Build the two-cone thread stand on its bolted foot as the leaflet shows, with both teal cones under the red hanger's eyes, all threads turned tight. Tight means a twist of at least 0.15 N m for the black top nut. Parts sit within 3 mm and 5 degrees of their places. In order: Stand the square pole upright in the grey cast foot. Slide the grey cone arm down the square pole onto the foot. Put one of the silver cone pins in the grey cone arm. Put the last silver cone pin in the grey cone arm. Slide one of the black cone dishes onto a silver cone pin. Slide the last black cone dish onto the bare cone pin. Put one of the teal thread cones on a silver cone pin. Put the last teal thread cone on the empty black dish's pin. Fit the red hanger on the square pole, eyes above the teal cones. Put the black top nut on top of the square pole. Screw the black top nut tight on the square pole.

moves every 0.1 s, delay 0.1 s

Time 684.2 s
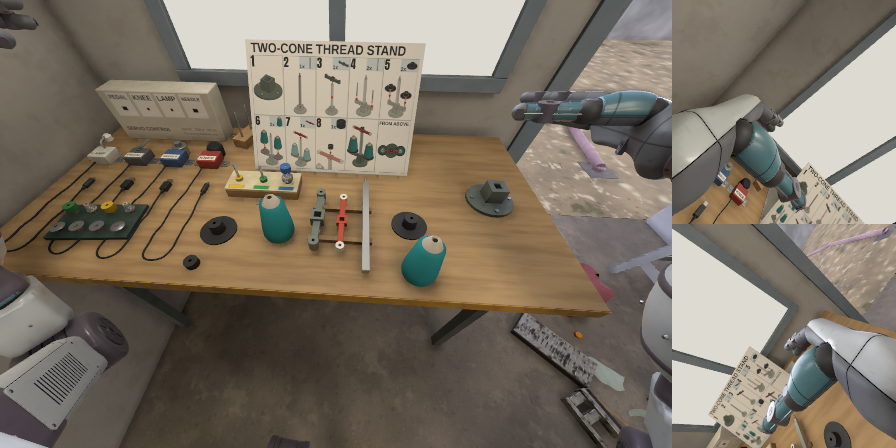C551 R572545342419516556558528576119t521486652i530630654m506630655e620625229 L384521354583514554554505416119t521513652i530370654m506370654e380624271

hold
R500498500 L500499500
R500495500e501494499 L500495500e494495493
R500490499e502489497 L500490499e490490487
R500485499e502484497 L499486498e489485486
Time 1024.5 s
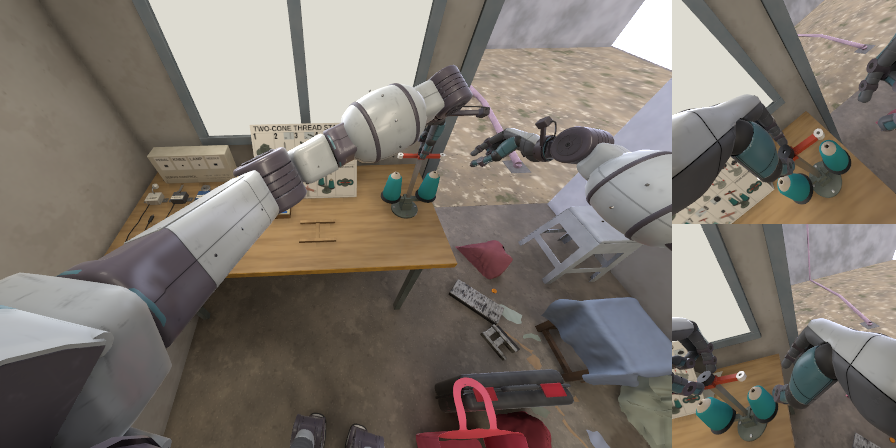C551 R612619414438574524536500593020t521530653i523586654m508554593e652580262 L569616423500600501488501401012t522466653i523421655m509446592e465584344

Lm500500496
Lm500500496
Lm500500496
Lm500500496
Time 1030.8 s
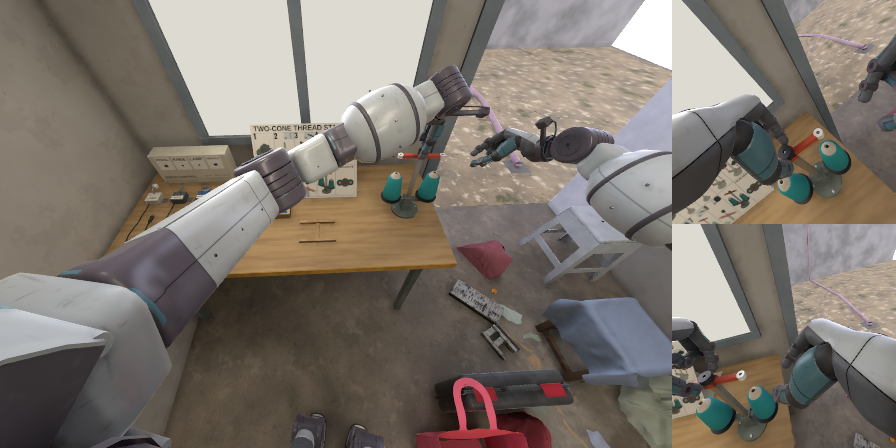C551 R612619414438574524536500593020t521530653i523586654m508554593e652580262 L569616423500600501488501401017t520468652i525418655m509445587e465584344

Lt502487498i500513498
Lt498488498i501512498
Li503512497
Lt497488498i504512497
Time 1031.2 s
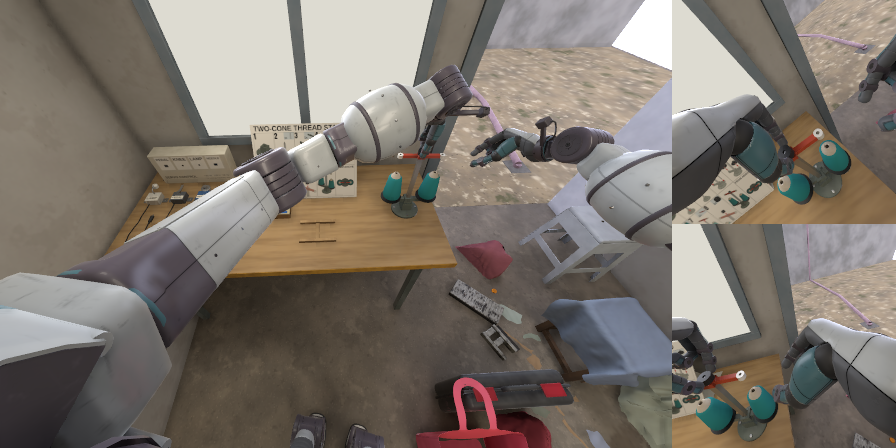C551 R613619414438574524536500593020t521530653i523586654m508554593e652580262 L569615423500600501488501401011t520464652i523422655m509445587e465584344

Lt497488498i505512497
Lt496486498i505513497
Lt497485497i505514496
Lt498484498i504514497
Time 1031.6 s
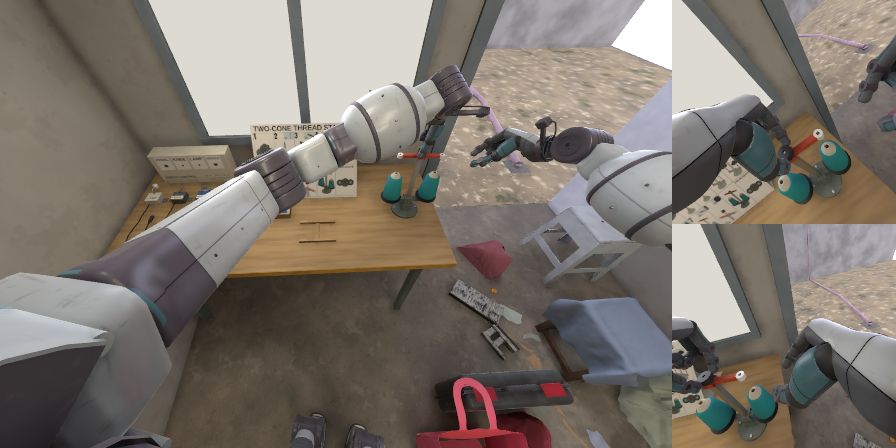C551 R612619414438574524536500593020t521530653i523586654m508554593e652580262 L569615423500600501488501401008t513463653i531424655m509445587e465584344

Lt499485498i502514496
Lt501485498i500514496
Lt497498500i503502500
Lt496501500i504499500
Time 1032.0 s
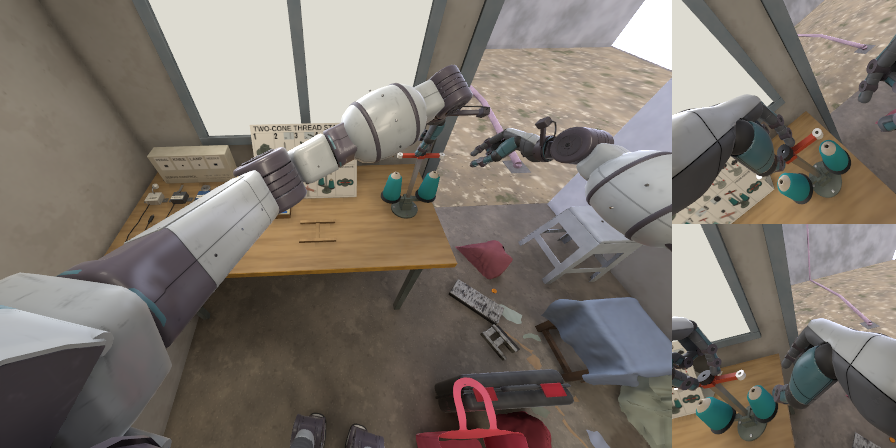C551 R612619414438574524536500593020t521530653i523586654m508554593e652580262 L569615423500600501488501401000t505456652i538429655m509445587e465584344

Lt496503500i504497500
Lt501505500i500495500
Lt508509500i493492500
Lt515510500i486491500
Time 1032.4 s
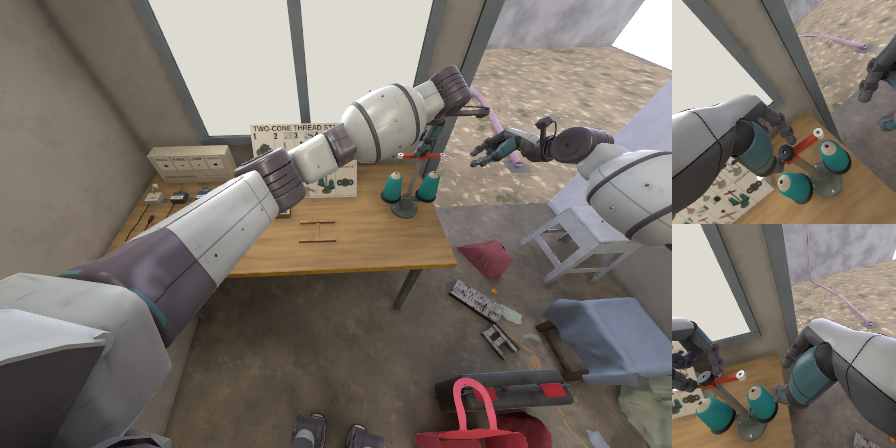C551 R612619414438574524536500593020t521530653i523586654m508554593e652580262 L569616423500600501488501401005t503460652i540425655m509445587e465584343

Lt516508500i485493500
Lt511501500i490500500
Lt506493499i496507499
Lt503487498i500513498
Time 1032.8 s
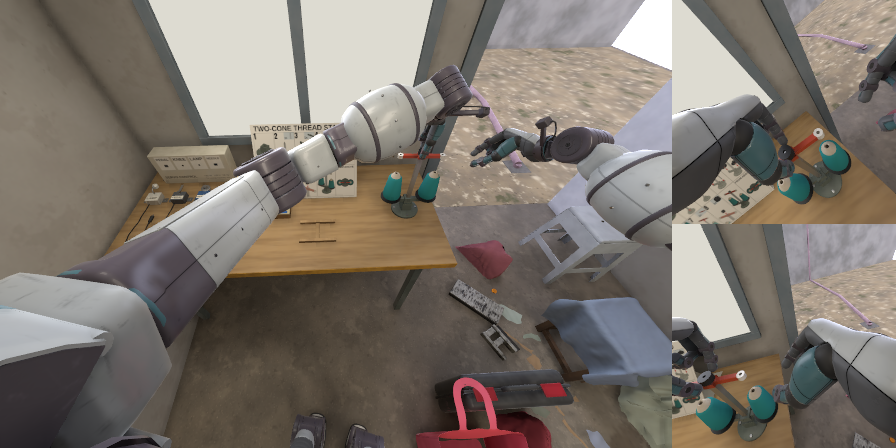C551 R613619414438574524536500593020t521530653i523586654m508554593e652580262 L569616423500600501488501401016t521468652i524419655m509445587e465584344

Lt499488498i501513497
Lt498489498i502512497
Lt497488498i503512497
Lt497488498i505512497
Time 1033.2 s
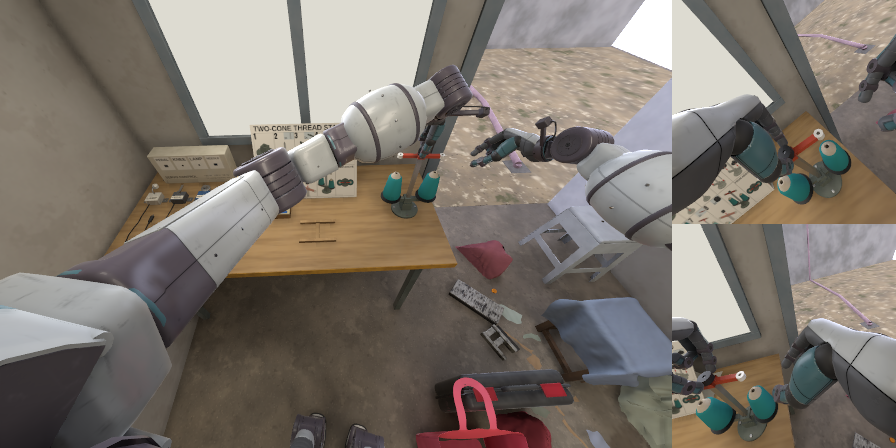C551 R612619414438574524536500593020t521530653i523586654m508554593e652580262 L569616423500600501488501401011t519464653i524422655m509445587e465584344

Lt497487497i506513496
Lt497486497i506513496
Lt497485498i504514497
Lt499485498i503514497
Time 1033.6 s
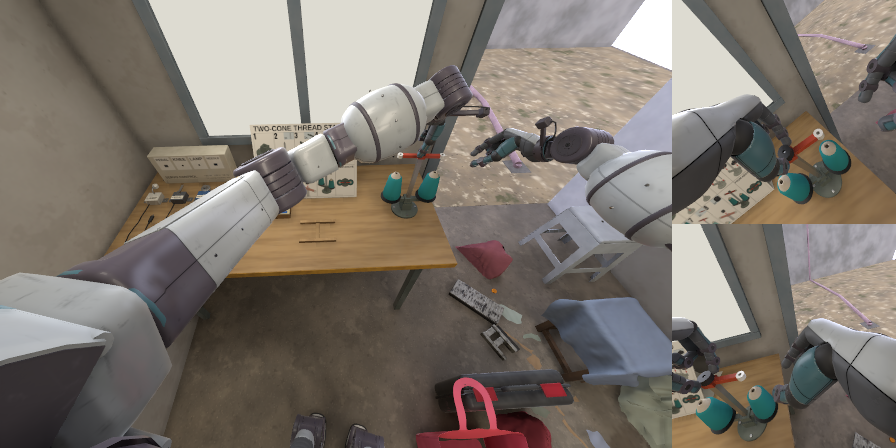C551 R612619414438574524536500593020t521530653i523586654m508554593e652580262 L569616423500600501488501401007t512462652i533424655m509445587e465584344

Lt501485499i501514497
Lt497497500i504503499
Lt496500500i503500500
Lt495502500i504498500
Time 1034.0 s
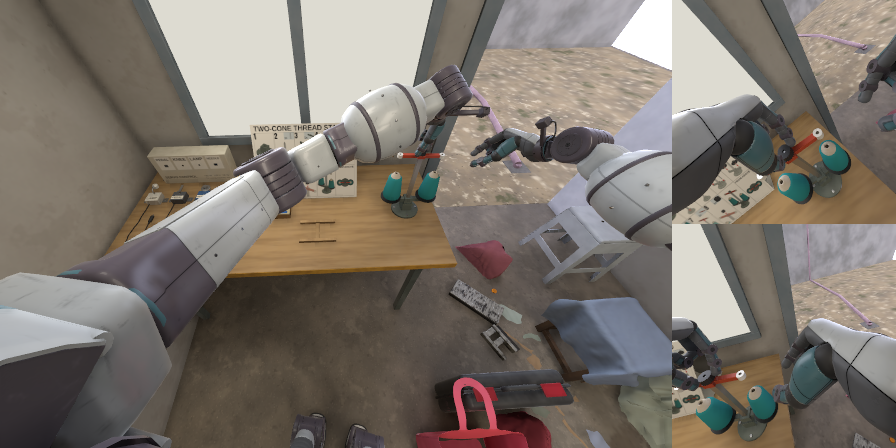C551 R613619414438574524536500593020t521530653i523586654m508554593e652580262 L569615423500600501488501401000t505457653i539429655m509445587e465584344

Lt498503500i501496500
Lt505507500i496493500
L500500500t513509500i488491500
Lt517509500i485492500
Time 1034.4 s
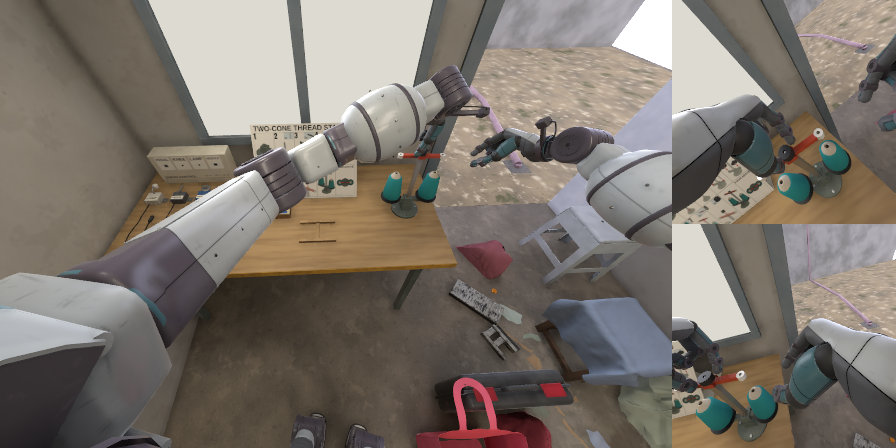C551 R612619414438574524536500593020t521530653i523586654m508554593e652580262 L569616423500600501488501401008t506462653i538423655m509445587e465584344

Lt514504500i488497500
Lt508497499i494504499
Lt503489498i498511498
Lt502487497i501513497
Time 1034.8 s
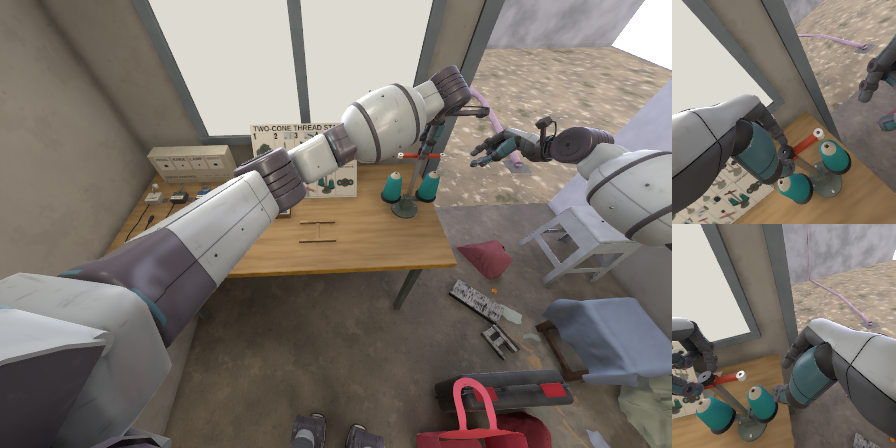C551 R612619414438574524536500593020t521530653i523586654m508554593e652580262 L569616423500600501488501401014t522466652i524420654m509445587e465584344

Lt499488498i502512498
Lt498489497i503512497
Lt496488498i504512497
Lt496487498i505513497
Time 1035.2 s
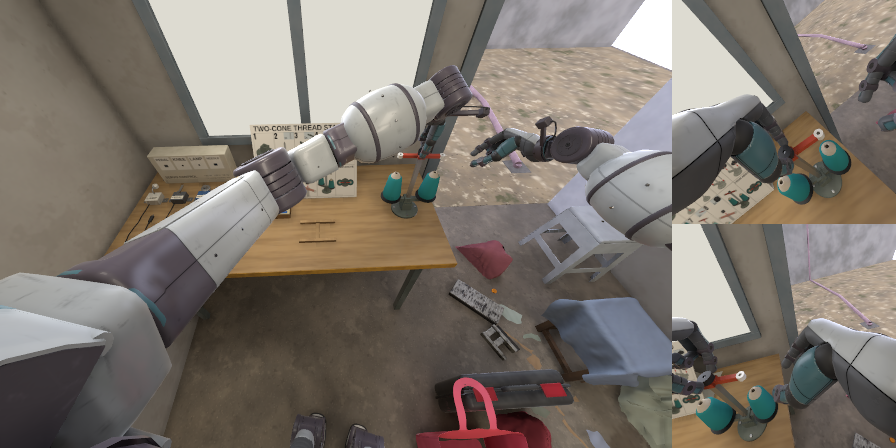C551 R612619414438574524536500593020t521530653i523586654m508554593e652580262 L569616423500600501488501401011t520465652i525422655m509445587e465584344

Lt496486498i505513497
Lt497485498i505514497
Lt498484498i504514497
Lt500484498i502514496
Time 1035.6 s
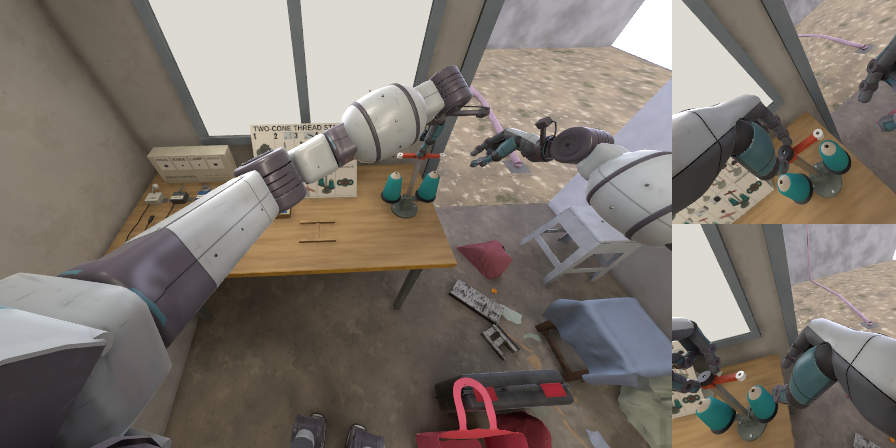C551 R612619414438574524536500593020t521530653i523586654m508554593e652580262 L569616423500600501488501401006t510461653i534425655m509445587e465584344

Li500513496
Lt497499500i503501500
Lt496502500i504498500
Lt497504500i503497500
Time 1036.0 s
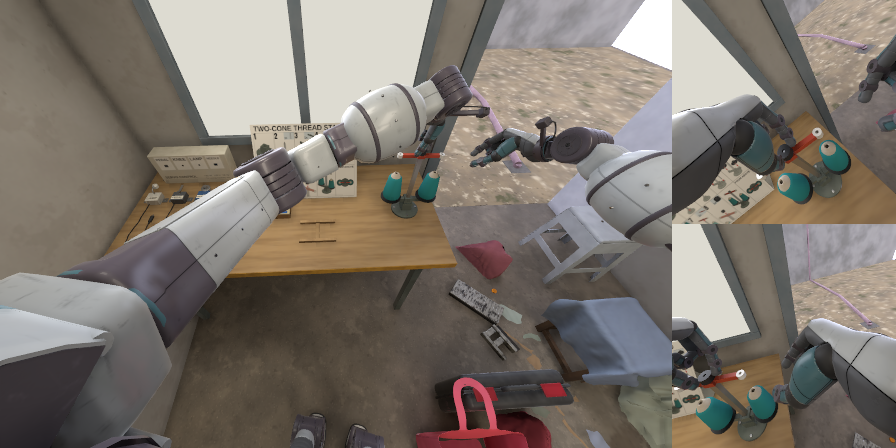C551 R612619414438574524536500593020t521530653i523586654m508554593e652580262 L569616423500600501488501401000t504457652i540429655m509445587e465584344

Lt502506500i499494500
Lt509509500i491491500
Lt516509500i485491500
Lt515507500i485494500
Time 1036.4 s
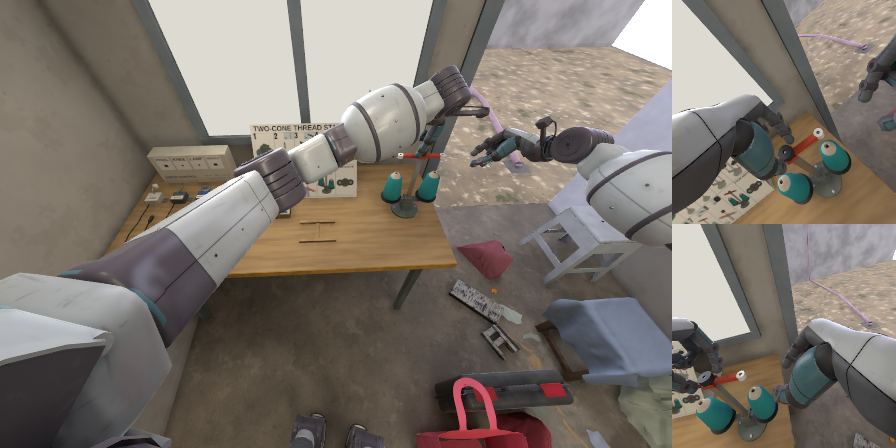C551 R612619414438574524536500593020t521530653i523586654m508554593e652580262 L569616423500600501488501401011t509464653i536421655m509445587e465584344

Lt510500499i491501499
Lt504492499i497509499
Lt502487498i500513498
Lt499488498i502513498
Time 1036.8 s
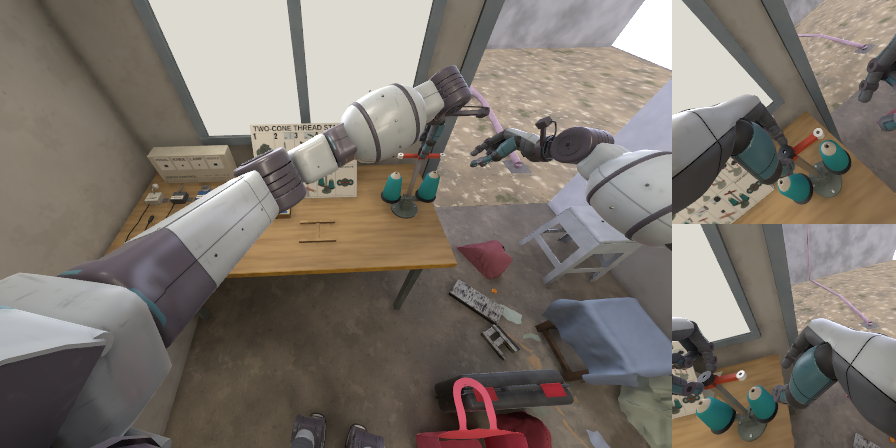C551 R612619414438574524536500593020t521530653i523586654m508554593e652580262 L569616423500600501488501401012t521465652i524421655m509445587e465584344

Lt498489498
Lt498488498i504512497
Lt497487497i505512496
Lt496486497i505513496
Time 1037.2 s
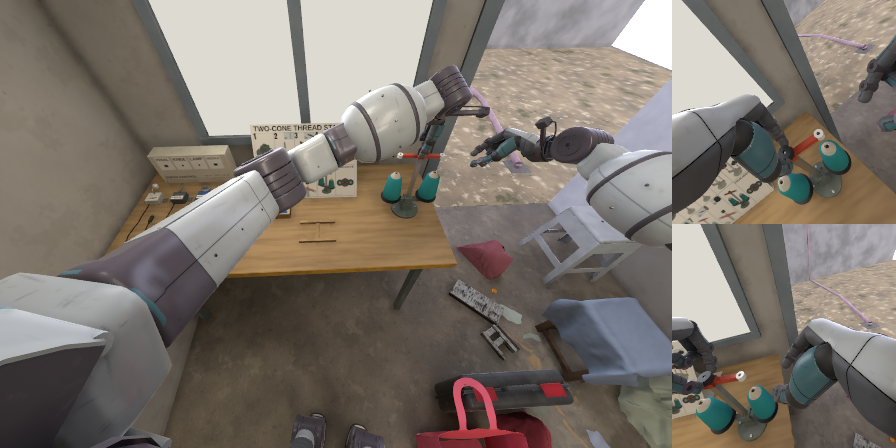C551 R612619414438574524536500593020t521530653i523586654m508554593e652580262 L569616423500600501488501401011t518464653i526422655m509445587e465584344

Lt497485497i505513496
Lt498485498i504514497
Lt500485499i503514497
Lt501485499i500514497
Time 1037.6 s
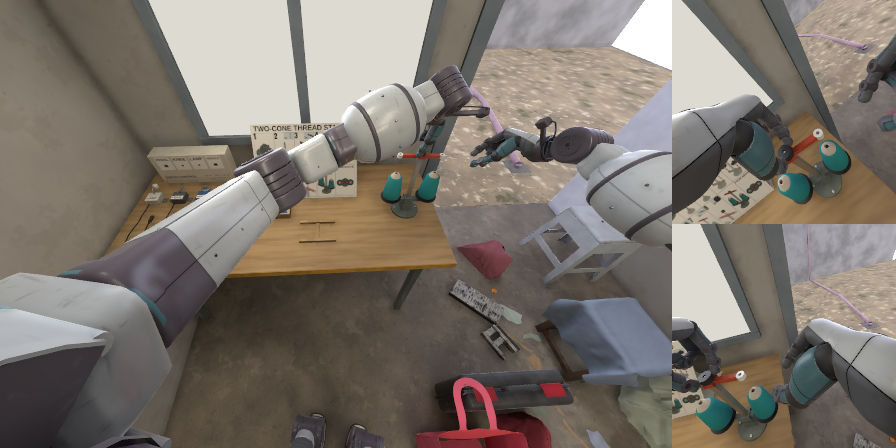C551 R612619414438574524536500593020t521530653i523586654m508554593e652580262 L569616423500600501488501401004t509460652i535426655m509445587e465584344

Lt497497500i503503500
Lt496500500i504500500
Lt496502500i504498499
Lt500504500i501495499
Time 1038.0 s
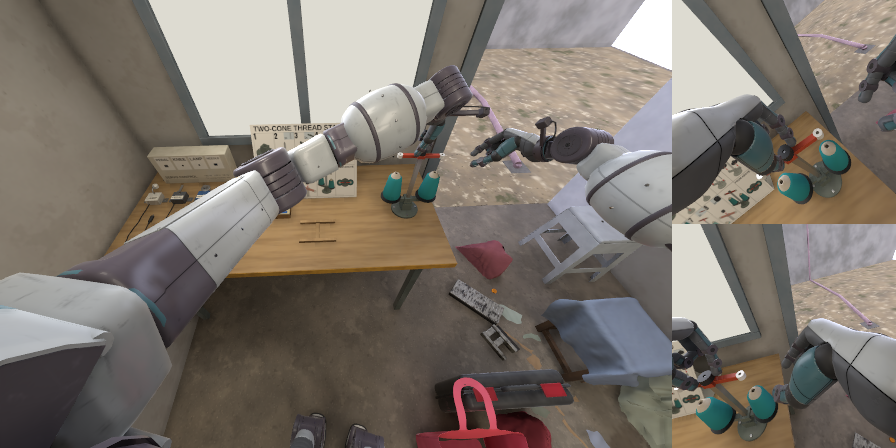C551 R612619414438574524536500593020t521530653i523586654m508554593e652580262 L569616423500600501488501401001t503458653i541429655m509445587e465584344

Lt507508500i494492500
Lt514510500i487491500
Lt516508500i484493500
Lt512503500i489498500
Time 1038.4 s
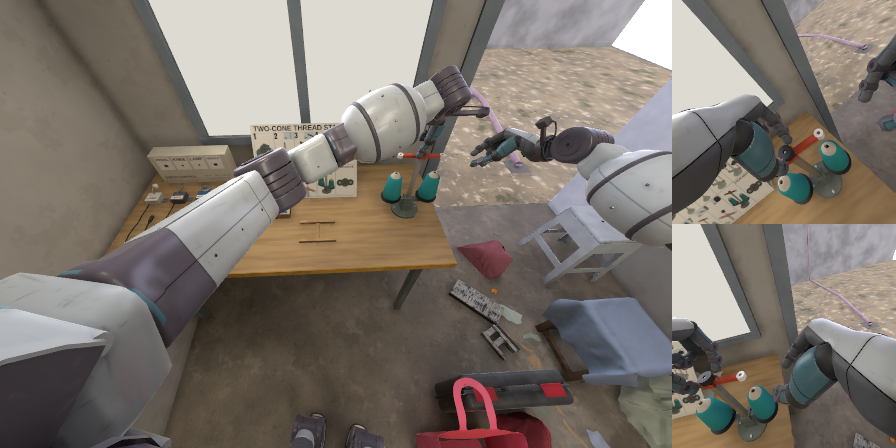C551 R612619414438574524536500593020t521530653i523586654m508554593e652580262 L569616423500600501488501401014t513466653i532419655m509445587e465584344

Lt506495499i495505499
Lt503489498i500512498
Lt502487498i501513498
Lt499489498i502512498
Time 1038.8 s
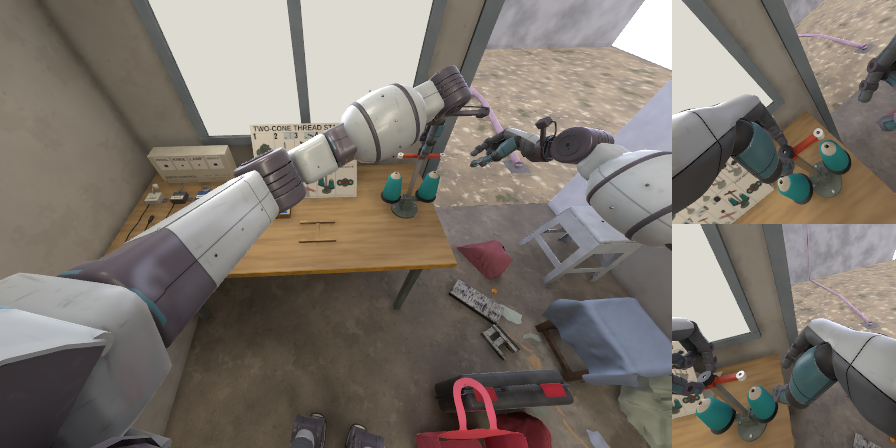C551 R612619414438574524536500593020t521530653i523586654m508554593e652580262 L569616423500600501488501401012t521465652i524421654m509445587e465584344

Lt498488497i503512497
Lt496488497i504512497
Lt495487497i505512496
Lt496485497i506513496
